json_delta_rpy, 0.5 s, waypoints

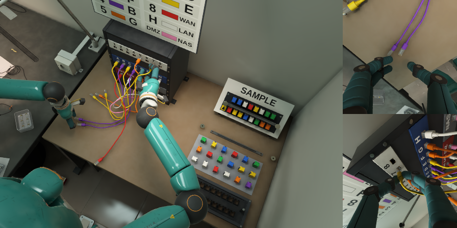R 674 -75 301, 86 45 -24, -44 43 -79, 12, tips 0 -7 145, 12 11 143, -12 33 147. L 428 176 60, -1 1 -100, -67 -74 0, 31, tips 0 25 145, 12 -23 146, -12 -24 147. Base. Camera 160 -395 1171, 40 17 -90, 46 -89 3

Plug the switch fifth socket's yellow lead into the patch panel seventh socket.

{"right": {"position": {"x": 2.6, "y": 2.9, "z": -2.3}, "rotation": {"roll": 2.1, "pitch": -8.8, "yaw": -7.7}, "grip": 0.00, "thumb": {"thumb_x": 0.0, "thumb_y": 14.0, "thumb_z": -6.8}, "index": {"index_x": 0.0, "index_y": -21.4, "index_z": -10.8}, "middle": {"middle_x": 0.0, "middle_y": 0.3, "middle_z": 0.0}}, "left": {"position": {"x": 0.0, "y": 0.1, "z": -0.1}, "thumb": {"thumb_x": 0.0, "thumb_y": 0.1, "thumb_z": -0.4}, "index": {"index_x": 0.0, "index_y": -0.1, "index_z": -0.1}, "middle": {"middle_x": 0.0, "middle_y": -0.1, "middle_z": -0.7}}, "base": {"forward": 0.0, "left": 0.1, "turn_left": 0.0}}
